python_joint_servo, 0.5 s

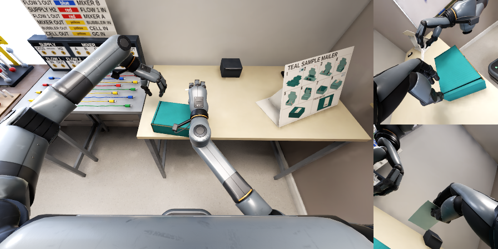R joints 2 8 -34 98 -91 -36 93, 597 -29 1059, 88 -1 -47, 47 1 88, 0, tips 17 43 122, 24 55 124, 6 56 124, -13 54 120. L joints 52 45 -39 79 98 -79 -57, 624 146 1016, -1 -4 -100, -1 100 -4, 31, tips 17 -23 124, 26 -71 125, 6 -71 125, -15 -71 121. Torso joints 739. Base. Head 0 55. Camera 122 0 1483, 57 0 -82, 0 -100 0
right.servo_j([0.041, 0.132, -0.597, 1.707, -1.585, -0.626, 1.622])
right.gripper.move(0.000)
right.move_thumb(0.017, 0.043, 0.122)
right.move_index(0.024, 0.055, 0.124)
right.move_middle(0.006, 0.056, 0.124)
right.move_ring(-0.013, 0.054, 0.120)
left.servo_j([0.914, 0.792, -0.676, 1.385, 1.707, -1.372, -0.992])
left.gripper.move(0.031)
left.move_thumb(0.017, -0.023, 0.124)
left.move_index(0.026, -0.071, 0.125)
left.move_middle(0.006, -0.071, 0.125)
left.move_ring(-0.015, -0.071, 0.121)
torso.move(0.739)
base.move(0.000, 0.000, 0.000)
head.move(0.002, 0.961)

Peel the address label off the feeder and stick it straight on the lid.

right.servo_j([0.157, 0.102, -0.920, 1.468, -1.757, -1.145, 1.815])
right.move_thumb(0.018, 0.050, 0.120)
right.move_index(0.024, 0.051, 0.123)
right.move_middle(0.006, 0.052, 0.122)
left.servo_j([0.947, 0.755, -0.686, 1.317, 1.728, -1.425, -1.085])
left.gripper.move(0.032)
left.move_index(0.026, -0.070, 0.125)
